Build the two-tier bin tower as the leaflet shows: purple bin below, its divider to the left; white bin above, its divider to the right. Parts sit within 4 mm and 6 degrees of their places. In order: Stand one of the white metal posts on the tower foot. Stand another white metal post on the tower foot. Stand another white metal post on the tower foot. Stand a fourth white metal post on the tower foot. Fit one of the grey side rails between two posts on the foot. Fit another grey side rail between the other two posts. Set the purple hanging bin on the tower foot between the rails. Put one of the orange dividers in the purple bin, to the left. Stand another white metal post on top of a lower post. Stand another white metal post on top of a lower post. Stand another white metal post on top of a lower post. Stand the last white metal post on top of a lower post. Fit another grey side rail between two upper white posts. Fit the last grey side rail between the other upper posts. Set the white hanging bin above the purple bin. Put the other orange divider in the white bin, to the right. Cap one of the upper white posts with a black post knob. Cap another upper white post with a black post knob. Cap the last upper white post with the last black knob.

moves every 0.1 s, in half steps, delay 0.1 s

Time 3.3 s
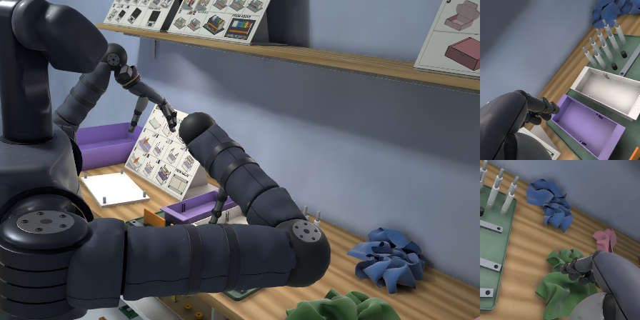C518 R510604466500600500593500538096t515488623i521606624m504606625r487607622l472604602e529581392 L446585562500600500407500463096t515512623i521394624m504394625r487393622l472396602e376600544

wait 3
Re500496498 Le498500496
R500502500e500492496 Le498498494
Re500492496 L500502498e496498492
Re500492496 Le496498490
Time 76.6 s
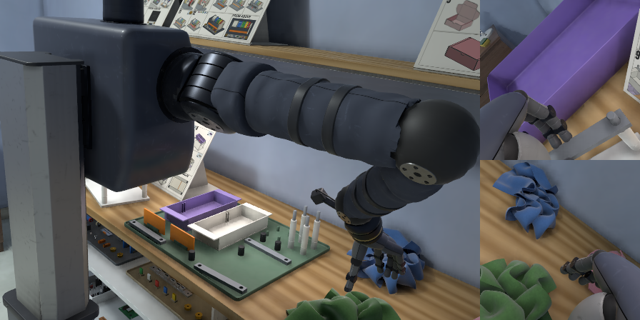C518 R578627453500600500578500563096t515488623i521606624m504606625r487607622l472604602e560532372 L382635659501600503555502417016t514471624i523440625m506440625r490457556l478459551e378581557

L500508500t502486497m500506498
Li499508498r500499499
hold
hold
L500502502t501489498i499506498m500504499
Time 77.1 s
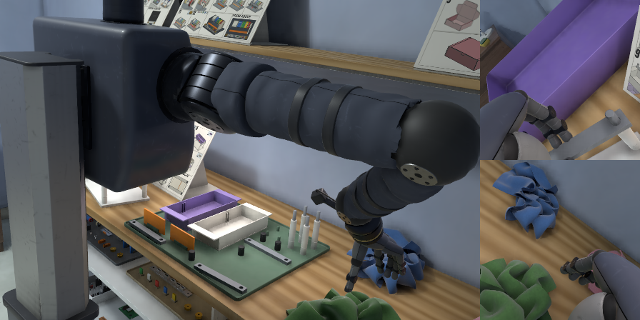C518 R578627453500600500578500563096t515488623i521606624m504606625r487607622l472604602e560532372 L382636659501600503555502417016t514471625i523441625m506440625r490457556l478459551e379581558

hold
L500502500t501489497m500504498
hold
hold
L500500500
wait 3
Lt501493498i500504498m500503499
L500504500t500498500i500501500m500501500
Lt500501500i500499500m500499500
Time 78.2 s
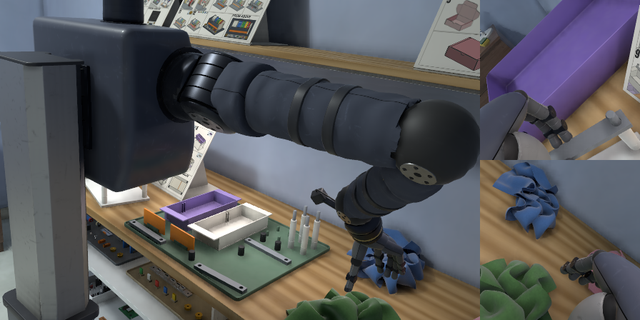C518 R578627453500600500578500563096t515488623i521606624m504606625r487607622l472604602e560532372 L382636659501600503555502417017t514472625i523440625m507440625r490457556l478459551e379581558

L500504500t500502500i500497500m500497500
Lt500503500i500496500m500496500
L500502500t500505500i500493500m500494500r500501501l500500501
Lt501504500i500492500m500493500r500502503l500501503
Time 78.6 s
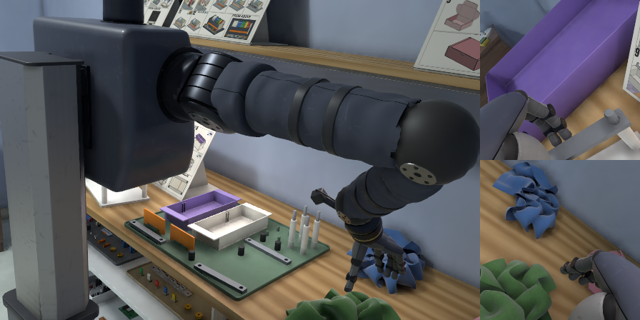C518 R578627453500600500578500563096t515488623i521606624m504606625r487607622l472604602e560532372 L382636659501600503555502417024t514475625i523436625m507435625r490457556l478459551e379581558

Lr500503505l501503504
Lr500502506l501502505
Ll500501503
Ll500500502
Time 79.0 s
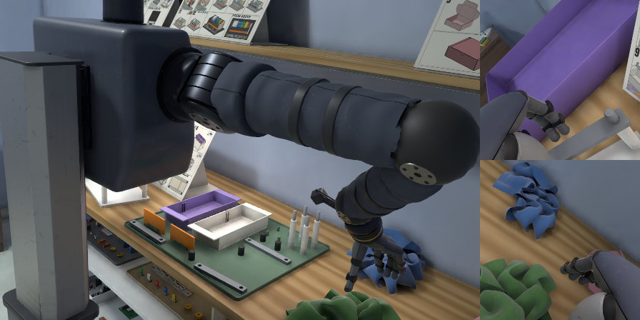C518 R578627453500600500578500563096t515488623i521606624m504606625r487607622l472604602e560532372 L382636659501600503555502417032t515477625i523430625m507430625r490460562l479461556e379581557

Lm499499500r500500502l500500502
L500490500500502500500r500500502
L502464498500504500500r500500502l500500502
L514446490500506500500r500500502
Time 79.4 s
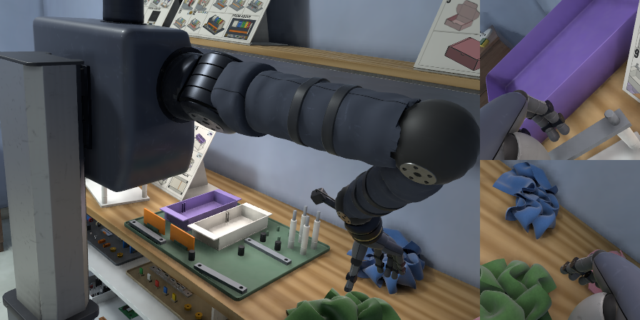C518 R578627453500600500578500563096t515488623i521606624m504606625r487607622l472604602e560532372 L382633659501600503554502416033t515477625i523430625m506429625r490460565l478461558e377580557

L548460472498514500500l500500501
L578482457498520500500
L590500449500520500500
L593508447500520500500
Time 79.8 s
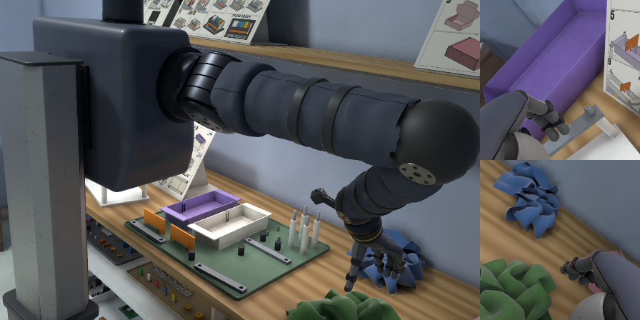C518 R578627453500600500578500563096t515488623i521606624m504606625r487607622l472604602e560532372 L396628651501600503543502410033t515477625i523430625m506429625r490460566l478461559e374583552

L595512447498522500500
L593510447498522500500e506518486
L593510447498522498500e508518488
L591510447498522498500e514520488
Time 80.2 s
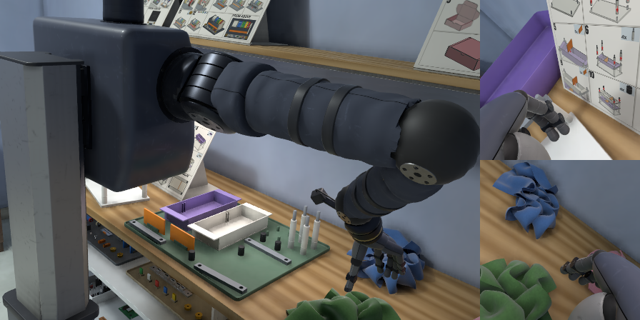C518 R578627453500600500578500563096t515488623i521606624m504606625r487607622l472604602e560532372 L416630639501600502528502404033t515477625i523430625m506429625r490460566l478461559e375587549

L591512445498520500500e520522490
L591510445500520500500e522520492
L593510445500522500500
L589508443500522500500
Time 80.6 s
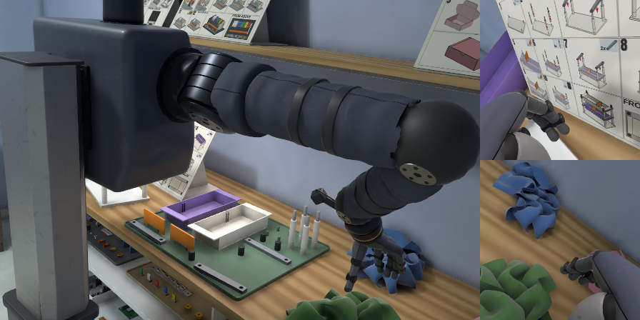C518 R578627453500600500578500563096t515488623i521606624m504606625r487607622l472604602e560532372 L436632627501600502513501401033t515477625i523430625m506429625r490460566l478461559e380592546

L589510441498522500500
L587510439498522500500
L585510437500520500500
L585510437500520498500
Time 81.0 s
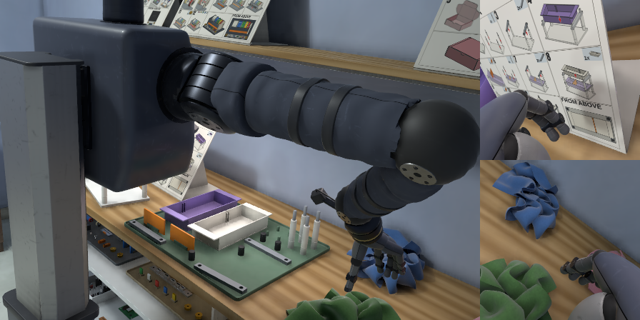C518 R578627453500600500578500563096t515488623i521606624m504606625r487607622l472604602e560532372 L456634614501600501497501400033t515477625i523430625m506429625r490460566l478461559e387597544

L585508435500522498500
L583508433500522500500e534514494
L579510431498520500500
L579510429498520500500
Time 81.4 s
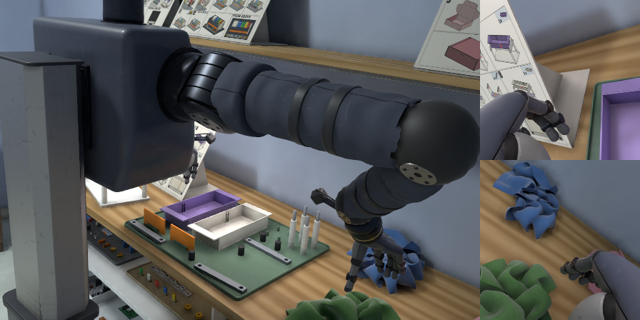C518 R578627453500600500578500563096t515488623i521606624m504606625r487607622l472604602e560532372 L474636599501600501481501402033t515477625i523430625m506429625r490460566l478461559e395601542

L579510427500522500500
L577510427500522500500
L575510425500522500500
L573510423500522500500
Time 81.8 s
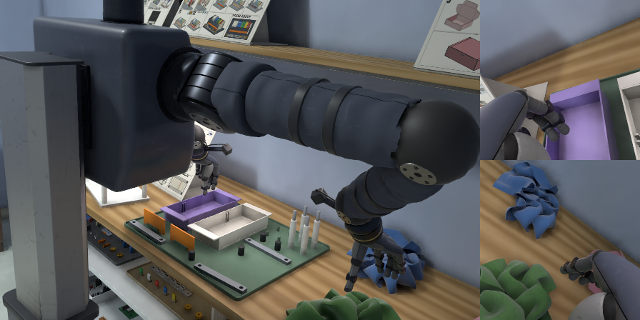C518 R578627453500600500578500563096t515488623i521606624m504606625r487607622l472604602e560532372 L491638583501600500465501406033t515477625i523430625m506429625r490460566l478461559e405605538

L571510421500520500500e544510486
L571510421498520500500
L571508423500522500500
L573508421500522500500
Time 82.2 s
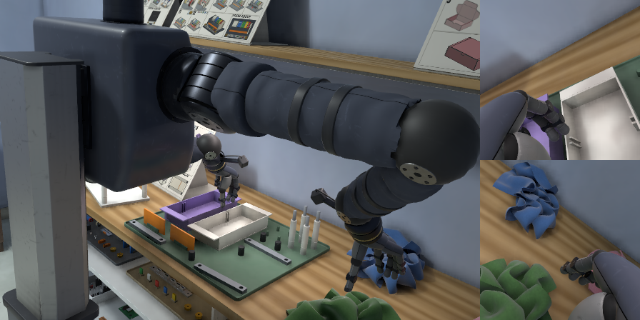C518 R578627453500600500578500563096t515488623i521606624m504606625r487607622l472604602e560532372 L507640566500600500450500413033t515477625i523430625m506429625r490460566l478461559e415607534

L571510421500520500500
L571510421500520500500
L573510421500522500500e554500479
L567512425498522500500e550496482
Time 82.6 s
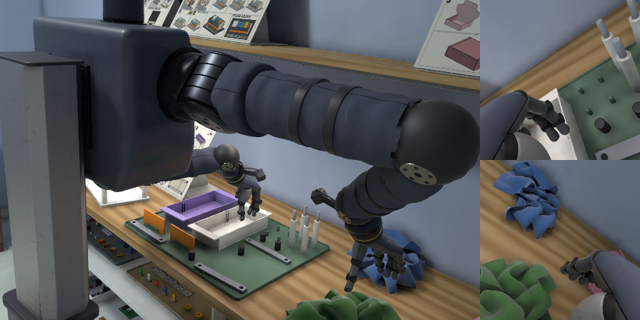C518 R578627453500600500578500563096t515488623i521606624m504606625r487607622l472604602e560532372 L523643549500600500437500422033t515477625i523430625m506429625r490460566l478461559e427608529

L551524443498516500500e536498482
L534530464500510498500
L514518482500506498500
L502504494
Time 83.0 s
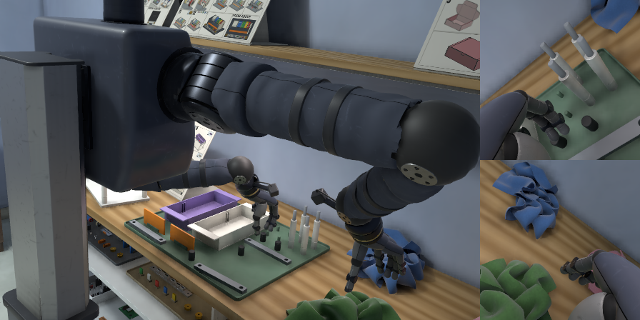C518 R579627453500600500578500563096t515488623i521606624m504606625r487607622l472604602e560532372 L531647540500600500431500428033t515477625i523430625m506429625r490460566l478461559e433608526

L498500500500500500500
hold
hold
L500516500
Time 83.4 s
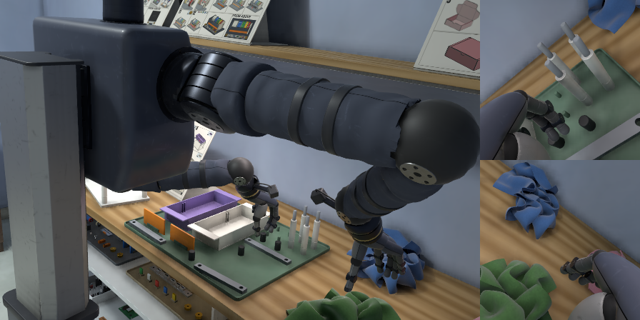C518 R578627453500600500578500563096t515488623i521606624m504606625r487607622l472604602e560532372 L531648540500600500431500428033t515477625i523430625m506429625r490460566l478461559e433608526

L500534500
L500546500
L500548500
L498540500
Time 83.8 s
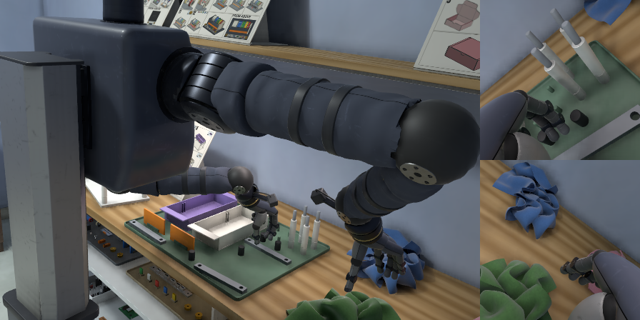C518 R578627453500600500578500563096t515488623i521606624m504606625r487607622l472604602e560532372 L531656540500600500431500428033t515477625i523430625m506429625r490460566l478461559e432609524

L498528500
L500514500
hold
Lt501499499
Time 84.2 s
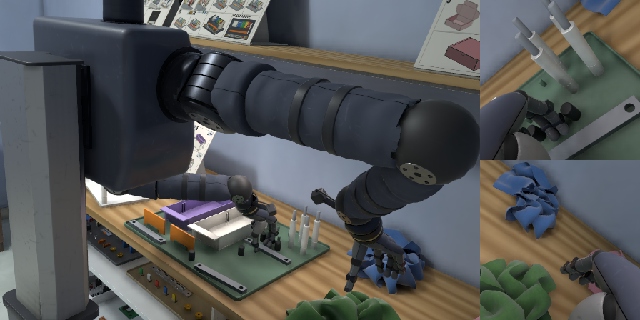C518 R578627453500600500578500563096t515488623i521606624m504606625r487607622l472604602e560532372 L531660540500600500431500428033t514478624i523430625m506429625r490460566l478461559e432609523

hold
Lt501494500i500504500m500504500
Lt501492500i500507500m500508500
Lt501494499i500503499m500502499r500500499
Lt501486496i500506498m500506498r500500497l501499498
Lt501483495i499508498m500507497l501499497
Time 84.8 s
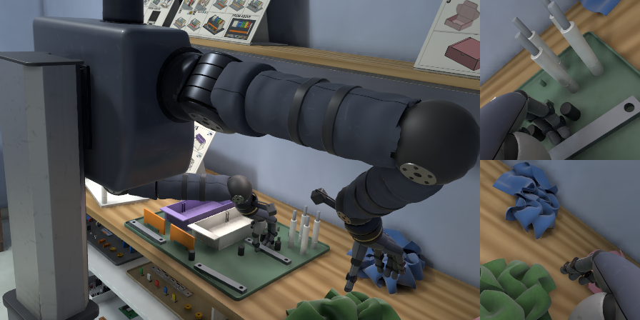C518 R578627453500600500578500563096t515488623i521606624m504606625r487607622l472604602e560532372 L531660540500600500431500428022t516471624i523435625m506434624r490460565l478461559e432609523

Lr500500497
Lr500500497l501500498
Lr500500497l500500498
Li499507498m500506498r500500497l500500498
